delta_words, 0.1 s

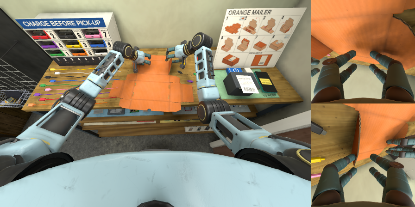R 92 433 562, -51 71 48, -86 -46 -22, 31, tips 19 -24 131, 19 23 131, -19 23 131, -19 -23 131. L -64 469 574, 40 73 55, -91 27 30, 30, tips 18 22 131, 19 -23 131, -19 -23 131, -19 23 131. Base. Camera 1353, 0 88 48, 100 0 0

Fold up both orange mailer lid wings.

R left 25 down 3 away 3 tipaway 0 close 3t500503499i500500500m500500500r500500500 L right 1 down 6 tipnear 1 tipright 1 open 3t502502501i500501501m500500500r500499501 B500500500
